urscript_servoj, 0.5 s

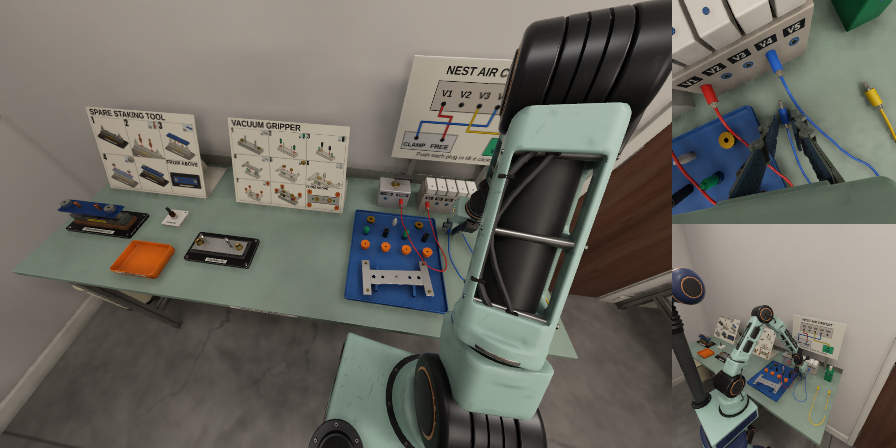R joints -11 36 -26 117 62 21 -66, 542 -82 29, 33 1 -94, -1 -100 -1, 23. Torso joints 380. Base. Camera -9 157 649, 58 18 -79, 30 -95 0
servoj([-0.1836, 0.6212, -0.4556, 2.0487, 1.0877, 0.3587, -1.1441])
rq_move(213)
set_torso([0.380])
set_base([0.000, 0.000, 0.0000])

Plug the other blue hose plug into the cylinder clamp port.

servoj([-0.1636, 0.6373, -0.4309, 2.0453, 1.1211, 0.3423, -1.1791])
set_base([0.000, 0.000, 0.0002])
